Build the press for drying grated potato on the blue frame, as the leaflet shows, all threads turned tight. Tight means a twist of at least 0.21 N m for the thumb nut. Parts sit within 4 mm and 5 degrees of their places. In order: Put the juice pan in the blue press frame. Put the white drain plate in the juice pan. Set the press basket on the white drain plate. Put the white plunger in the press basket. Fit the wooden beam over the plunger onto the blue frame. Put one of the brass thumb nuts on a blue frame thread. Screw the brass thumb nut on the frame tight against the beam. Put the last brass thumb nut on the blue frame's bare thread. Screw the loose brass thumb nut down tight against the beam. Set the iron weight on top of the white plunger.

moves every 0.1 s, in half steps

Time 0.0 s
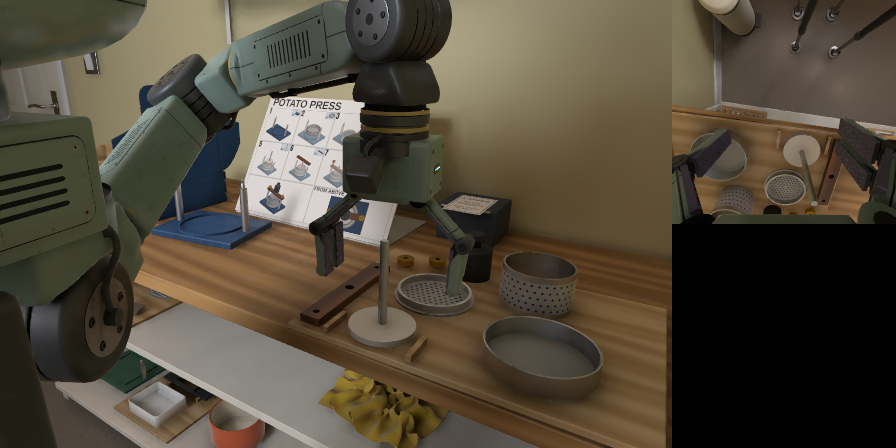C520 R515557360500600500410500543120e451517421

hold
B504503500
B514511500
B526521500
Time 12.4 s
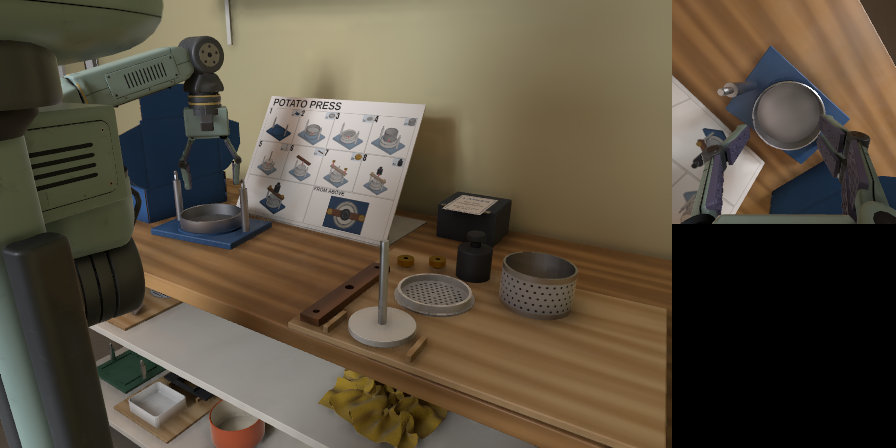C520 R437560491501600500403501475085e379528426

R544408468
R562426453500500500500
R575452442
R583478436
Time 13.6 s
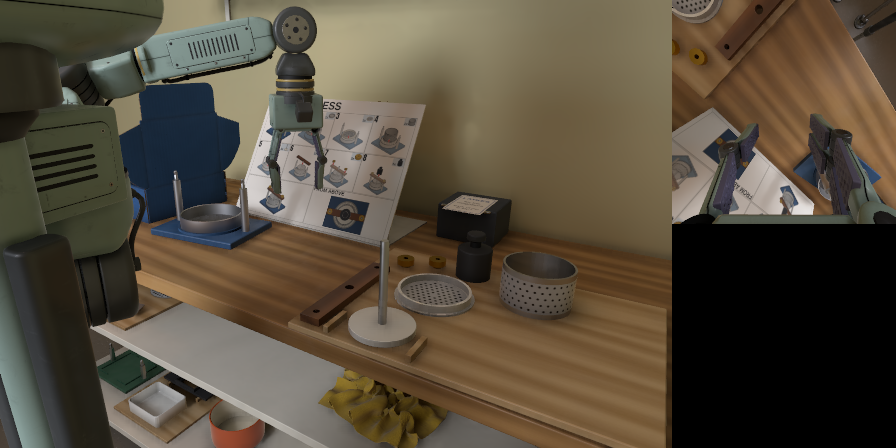C520 R486555453500600501403500474064e399514432

R585524436e562516535
R585526434
R587526433
R587526433e580518530
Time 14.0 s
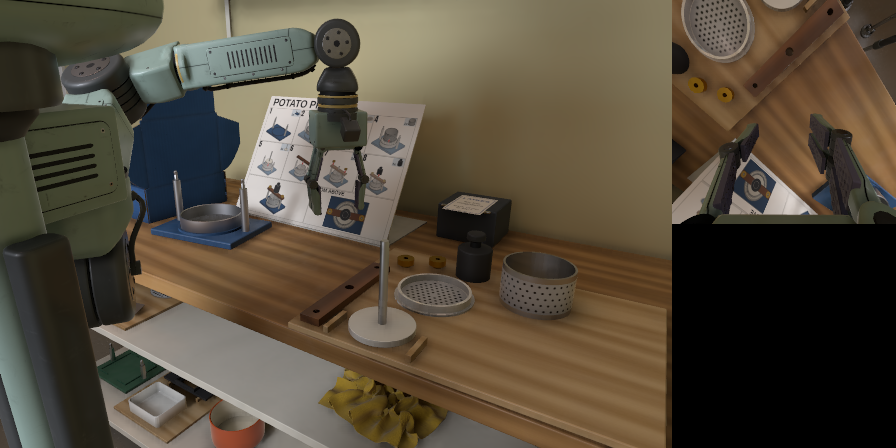C520 R504560439499600501403500474064e413515438

R587528433e588524530
R587530433
R585530434
R583530436e591518509
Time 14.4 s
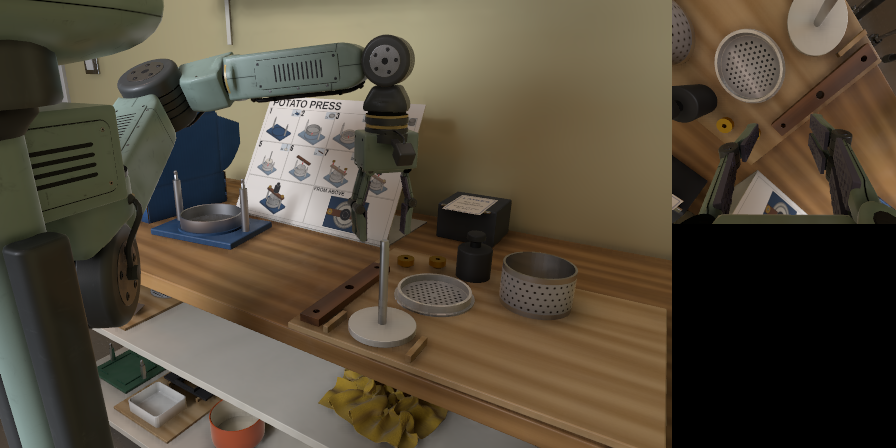C520 R521566425499600500403499475064e431518442

R585534436e599536511
R579536440
R565536449
R546532466
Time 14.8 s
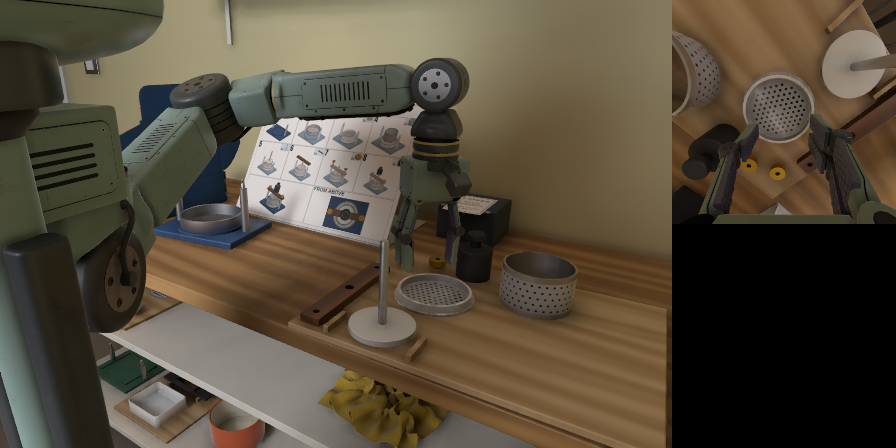C520 R537574413499600500403500475064e450523442

R523528483
R508520494
hold
R500502500
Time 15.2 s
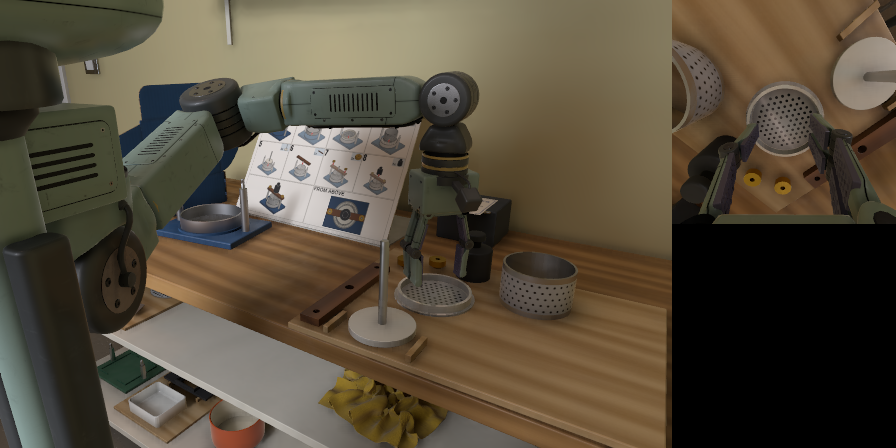C520 R538577412500600500403500475064e454524442

hold
hold
R500510500
R500520500
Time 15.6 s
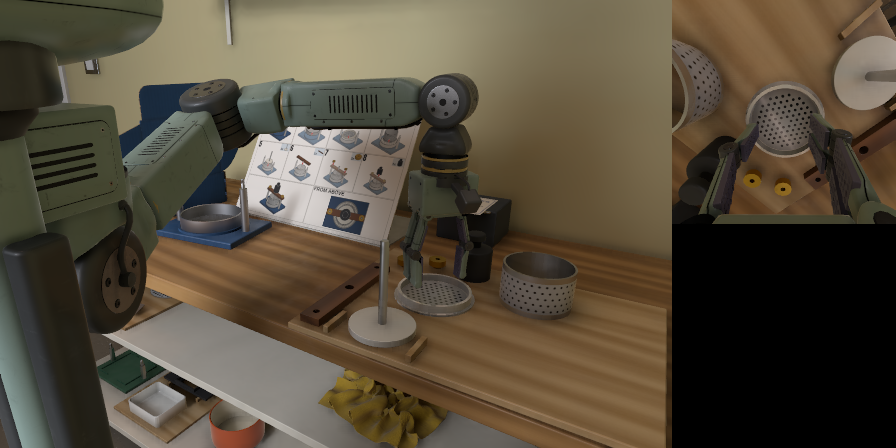C520 R539578412500600500403500475064e454525442

R500530500
R500532502
R500526502
R500514500500500500521
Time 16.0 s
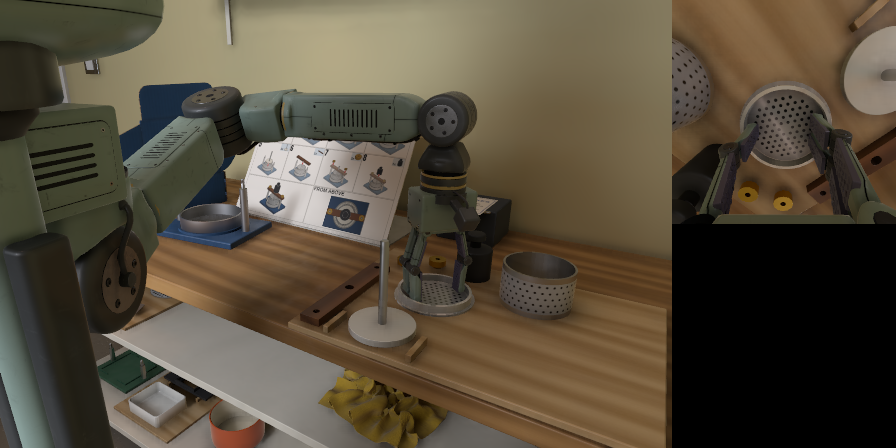C520 R539584412500600500403500475064e454527443

R500506500
hold
hold
hold
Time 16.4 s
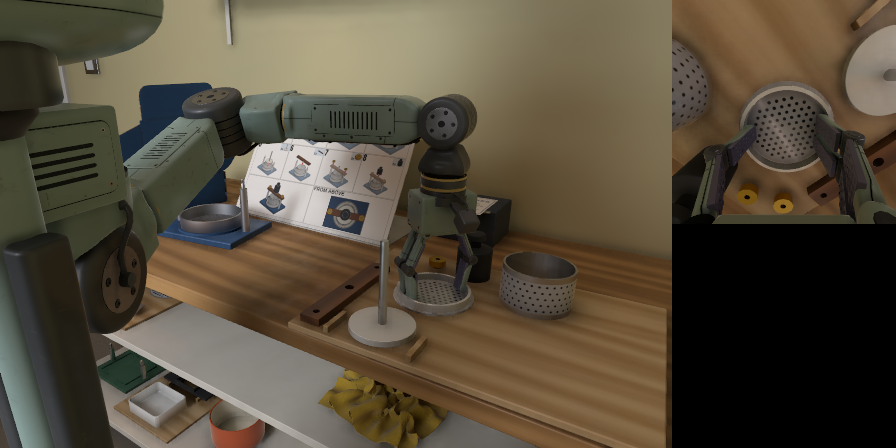C520 R539585412500600500403500475081e454528443

hold
R500498500
R500488500
R500472500
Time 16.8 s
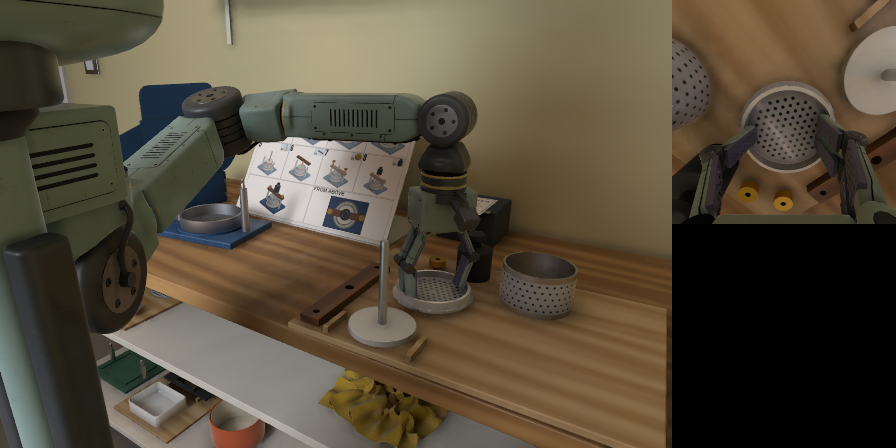C520 R539583412500600500403500475081e454527443

R500452498
R500440498
R500446500
R500462500
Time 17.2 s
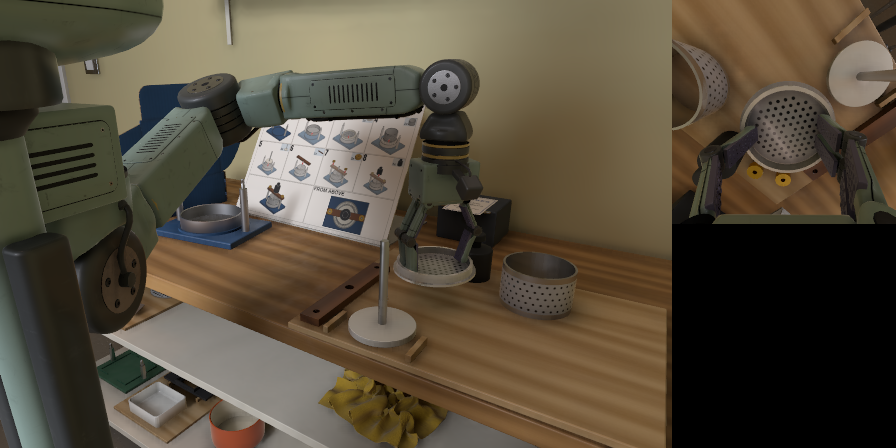C520 R539572412500600500403500475081e454523441

R500480500
hold
R500500500
hold
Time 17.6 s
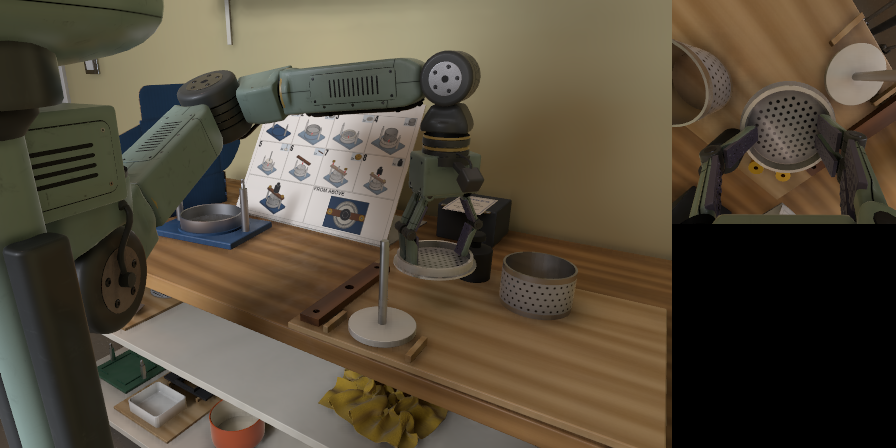C520 R539571412500600500403500475081e454522441

R498500502
R489496511
R473492521
R450484539
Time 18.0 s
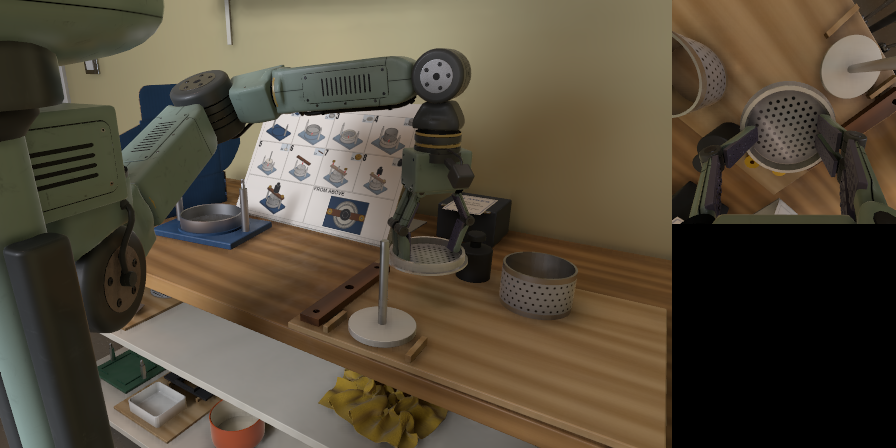C520 R536570414500600500403500475081e451522441

R431478554
R421474562
R415474564
R415474566
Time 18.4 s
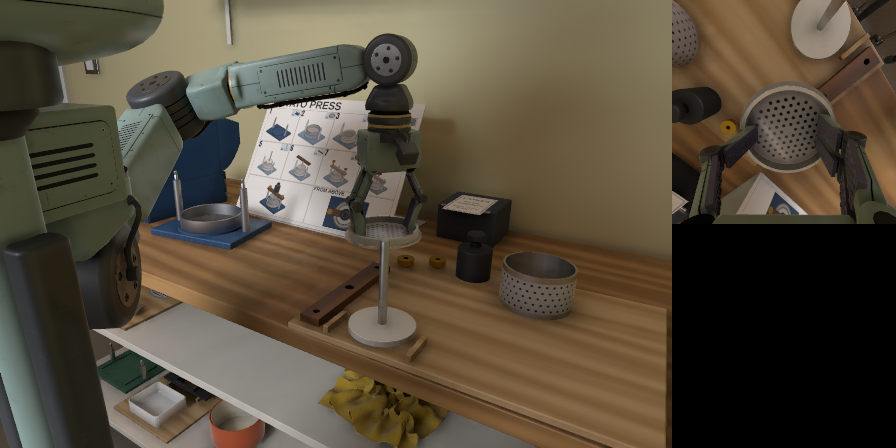C520 R518564428501600500403501475081e433522443

R413474567
R415474566
R413474567
R415472566
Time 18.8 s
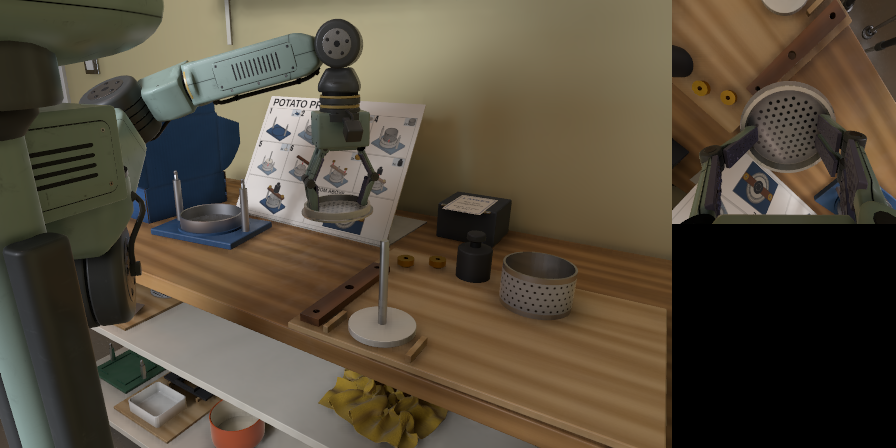C520 R500559442501600500403501475081e416524442

R417472566e433500481
R415474566e430478468
R415474566e436476465
R417474566
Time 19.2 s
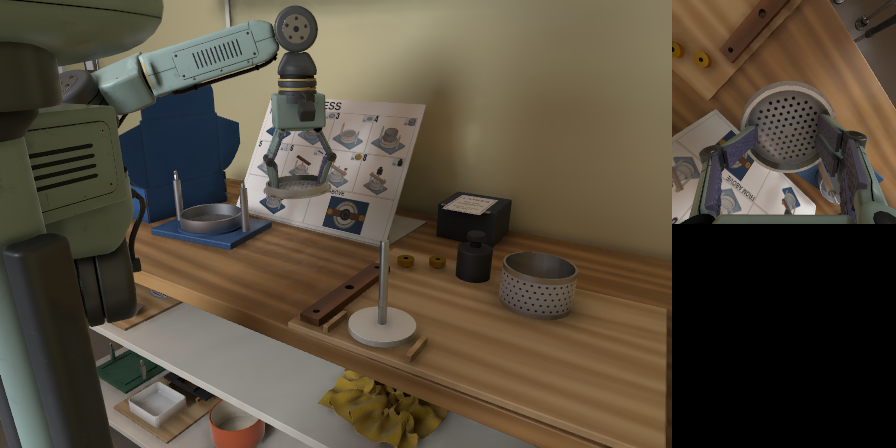C520 R483553456500600500403500475081e401522437

R415474566
R417474564e457488472
R413472567e460472464
R417474564e469480472
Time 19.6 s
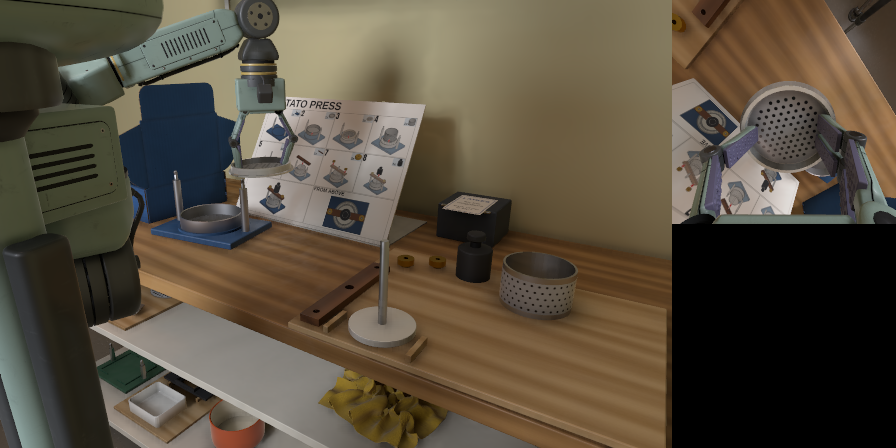C520 R465548470500600500403500475081e391520431

R417474564
R415474566500498502500
R417476564
R423486560
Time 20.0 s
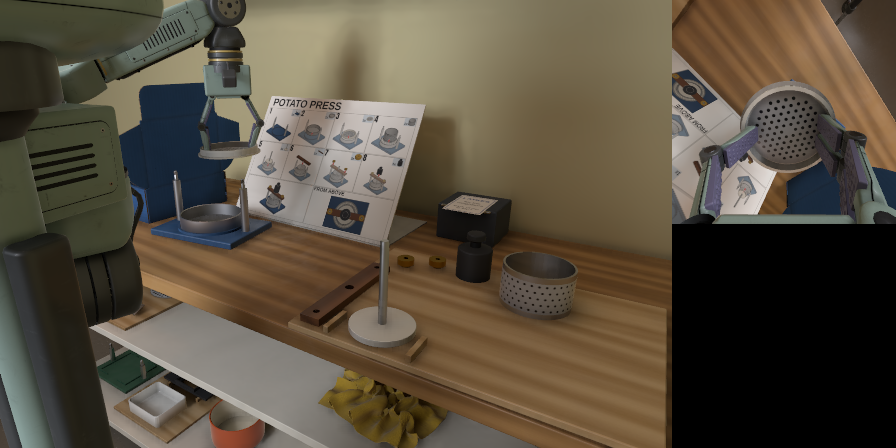C520 R448542483500600499403500474081e388519428

R431502556
R444534545e481506489
R458568536e473510485
R471594524e467528490
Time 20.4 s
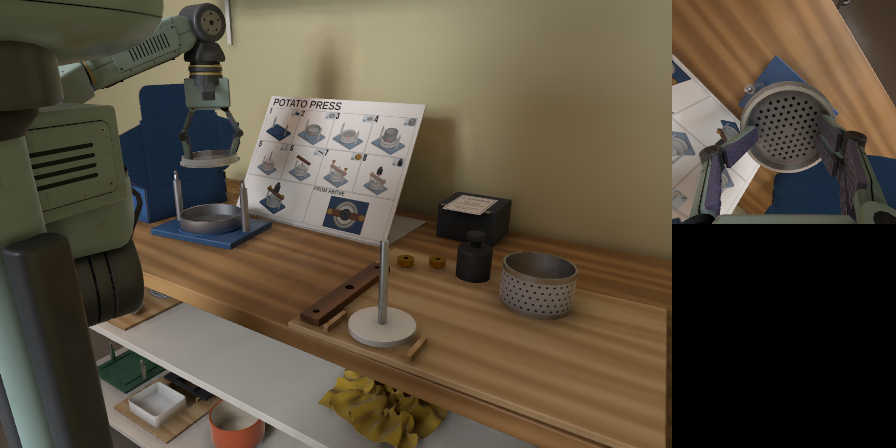C520 R437552492500600500403500474081e384521427

R483602515e470544498
R492594506
R496578502
R500554500
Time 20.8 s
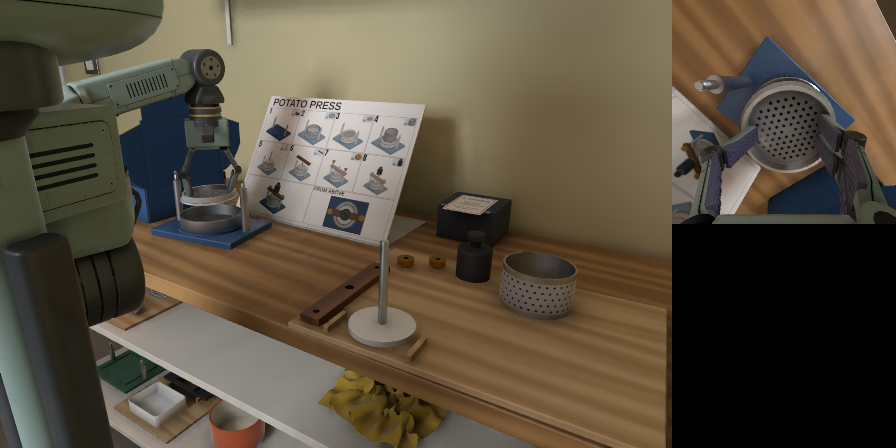C520 R435570493500600500403499474081e379530427

R500534500
R500516500
hold
hold
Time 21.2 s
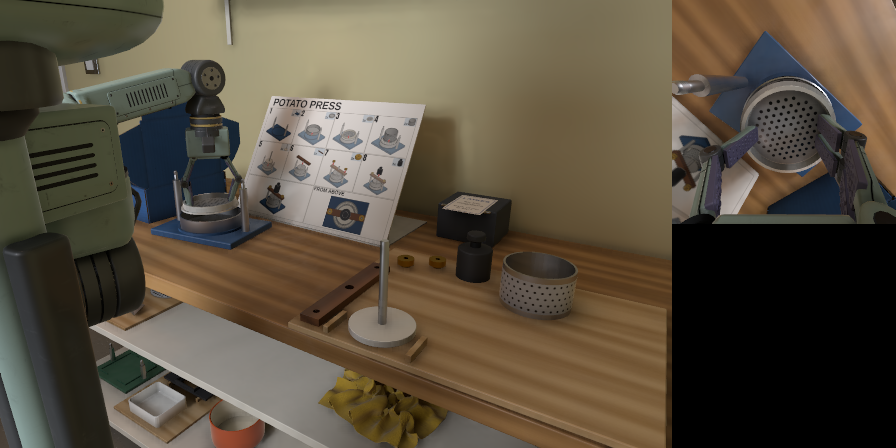C520 R435574493500600500403500474081e378532427

hold
hold
R500506500
R500514500
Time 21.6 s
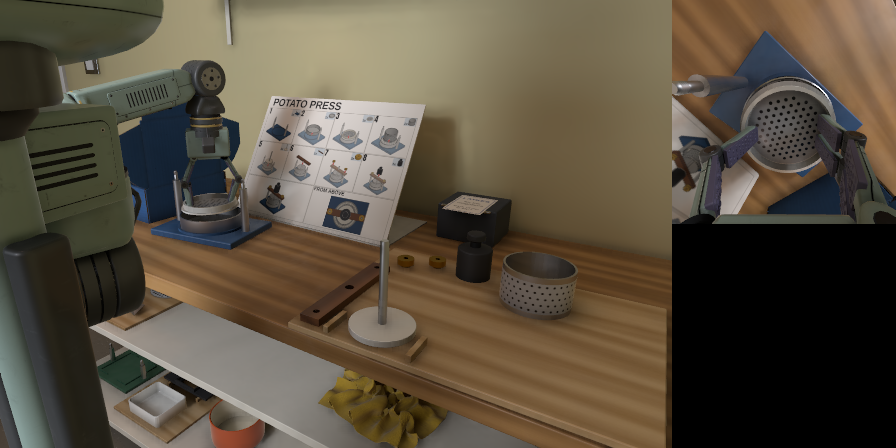C520 R435574493500600500403500474081e378532427

R500518500
R500516502
R500516500
R500518500
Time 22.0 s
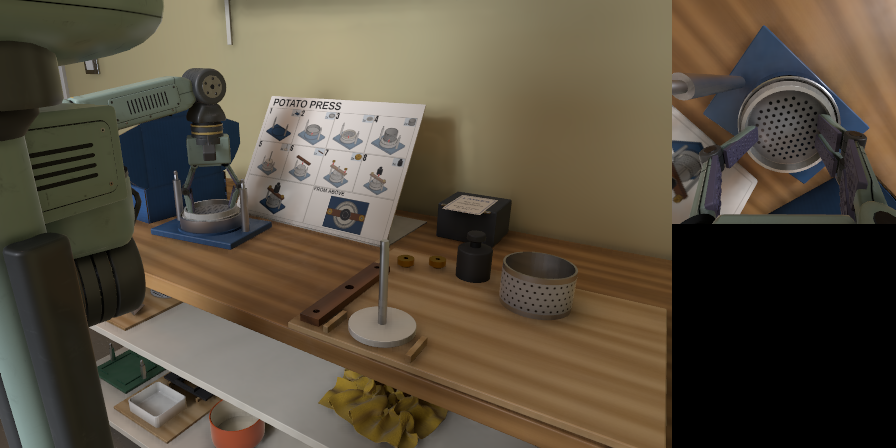C520 R435578493500600500403500474081e377534427

R498522500
R498524498
R498520498
R498512500
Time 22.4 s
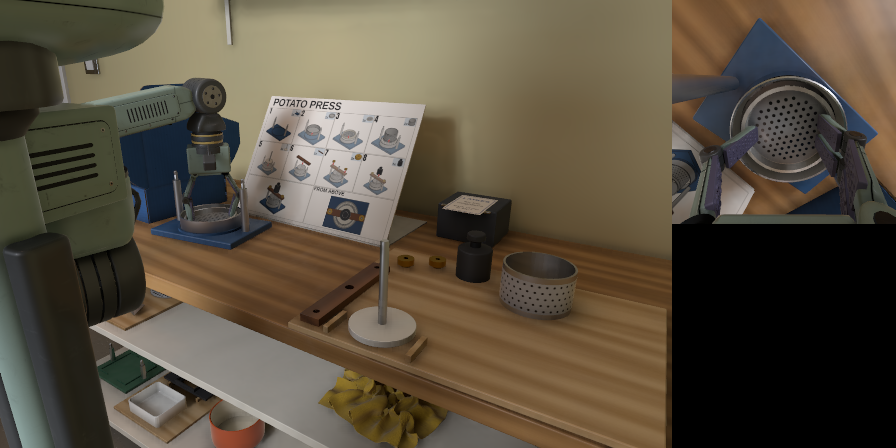C520 R435582493500600500403500474081e376536427

hold
R500502500
hold
hold
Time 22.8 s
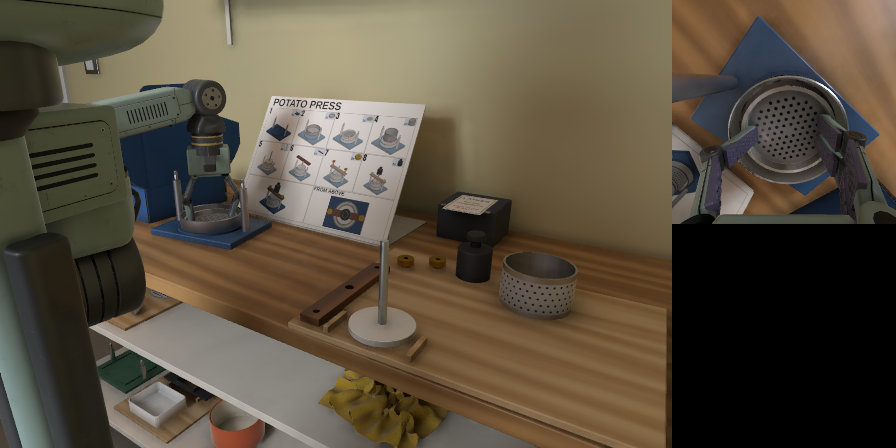C520 R435583493500600500403500474081e376537427

hold
R500500500500500500490
R500500500500500500490
R500500500500500500490
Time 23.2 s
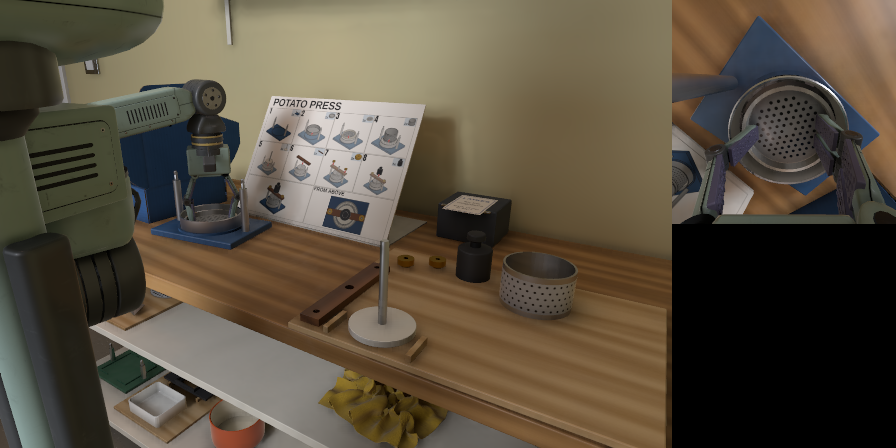C520 R435583493500600500403500474073e376537427

R500498500500500500486
hold
R500500500
hold
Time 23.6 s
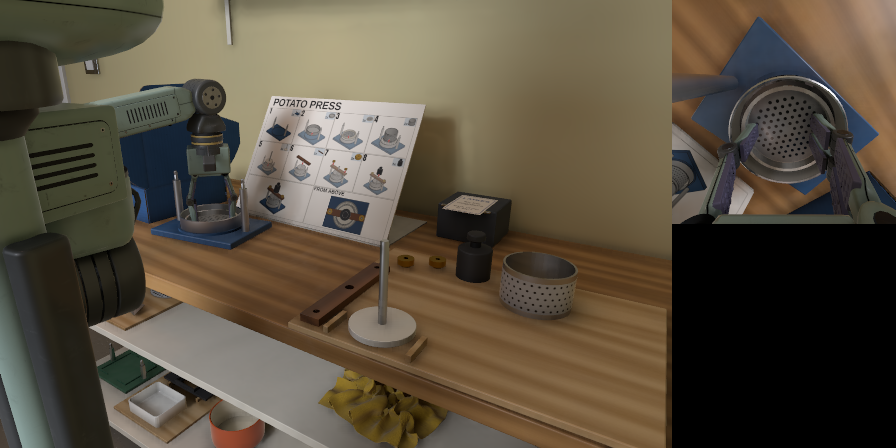C520 R435583493500600500403500474065e376537427

hold
R500492500
R500476500
R502448500
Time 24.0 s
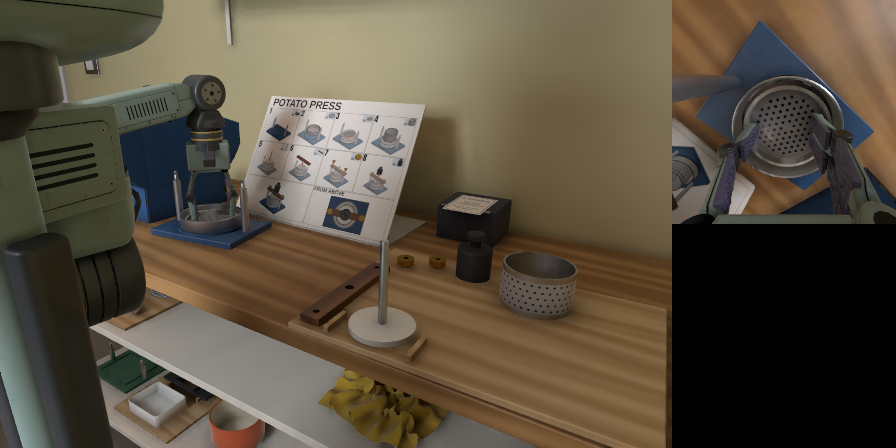C520 R435579493500600500403500474065e376536427

R506420498
R522404493500500500540
R543404486500500500540
R565418479500500500540
